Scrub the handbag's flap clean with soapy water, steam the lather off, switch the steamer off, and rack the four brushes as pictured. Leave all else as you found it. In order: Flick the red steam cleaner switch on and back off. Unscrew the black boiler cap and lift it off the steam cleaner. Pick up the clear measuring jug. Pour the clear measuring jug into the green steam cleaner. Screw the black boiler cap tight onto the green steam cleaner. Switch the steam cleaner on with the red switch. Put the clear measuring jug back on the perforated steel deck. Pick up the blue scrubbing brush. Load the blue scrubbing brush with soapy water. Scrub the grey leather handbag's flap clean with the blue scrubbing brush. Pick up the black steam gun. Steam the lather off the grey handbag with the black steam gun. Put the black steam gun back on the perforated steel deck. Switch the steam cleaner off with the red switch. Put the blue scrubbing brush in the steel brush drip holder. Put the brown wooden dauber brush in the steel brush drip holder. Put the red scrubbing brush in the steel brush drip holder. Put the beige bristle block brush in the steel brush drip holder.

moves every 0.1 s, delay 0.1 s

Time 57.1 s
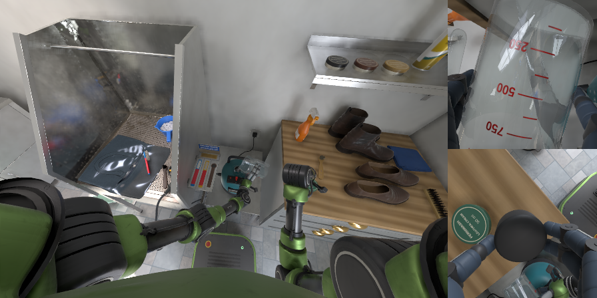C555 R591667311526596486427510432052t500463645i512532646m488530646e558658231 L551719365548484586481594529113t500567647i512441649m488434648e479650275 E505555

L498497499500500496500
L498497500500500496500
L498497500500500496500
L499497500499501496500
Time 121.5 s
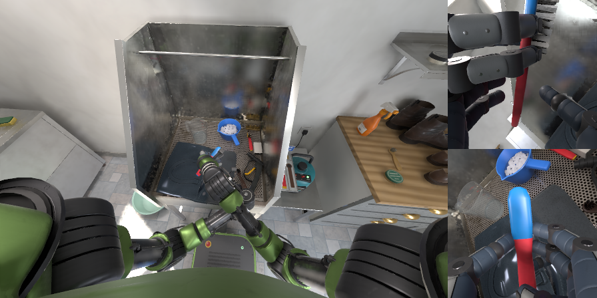C555 R490650345506570571577543452016t500484645i512518646m488516646e556658245 L482659336419462545496580560040t500529645i512472646m488472646e455658255 E505555

L526512484
L528512484
L520509488
L511504493
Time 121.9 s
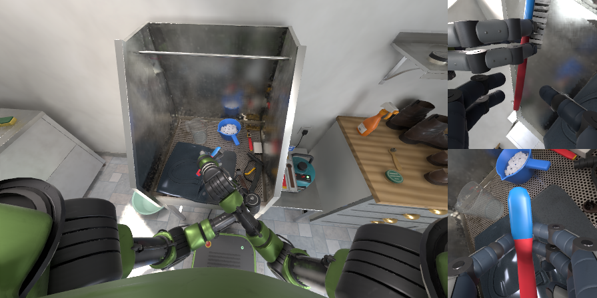C555 R489650345506570571577543452016t500484645i512518646m488516646e556658245 L491663332419462545496580560040t500529645i512472646m488472646e460658257 E505555

hold
hold
Rt500519492i500481493
hold
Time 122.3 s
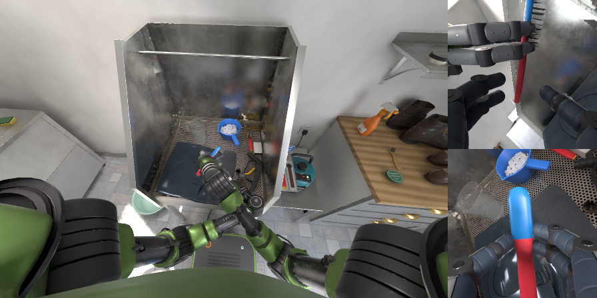C555 R489650345506570571577543452016t500484645i512518646m488516646e556658245 L492663331419462545496580560040t500529645i512472646m488472646e461658258 E505555

R501501504502498494500 L499505499495503504500t500508500i500492500m500492500
R503504513504494482500 L497515499486507511500
R505507522507491471500 L494523500477511518500
R506509527508488465500 L492527502472512522500
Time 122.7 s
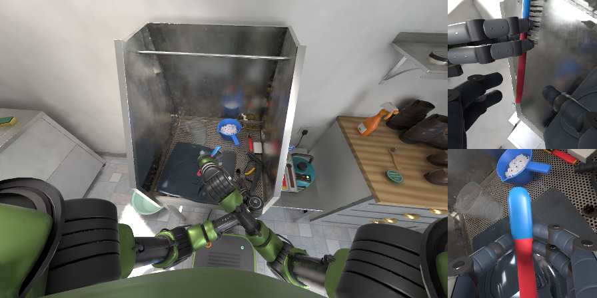C555 R490651348510567573583535456016t500484645i512518646m488516646e554658247 L491666331424461552493584553052t500535645i512466646m488466646e457658256 E505555

R507510529508486463500 L489525505470513523500
R507509529508486463500 L488522507470513523500
R508509529507485462500t500522490i500479491m500482492 L486519508470513523500
R509509529507485462500t500524488i500477490m500480491 L483515510470513523500
